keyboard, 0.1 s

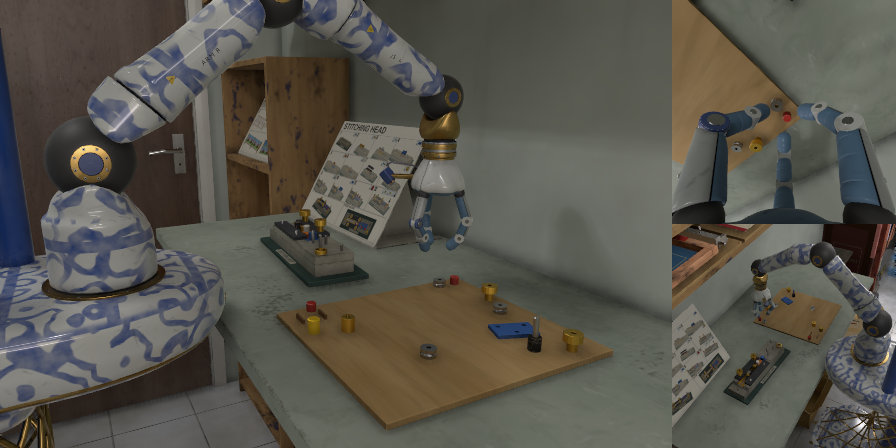R 175 263 928, -1 100 0, 74 1 68, 37, tips 0 -27 146, 23 13 146, -23 14 146. Base. Camera 351, 0 24 97, 100 1 0

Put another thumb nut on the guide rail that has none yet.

> d15 f4 s17 q3 x1
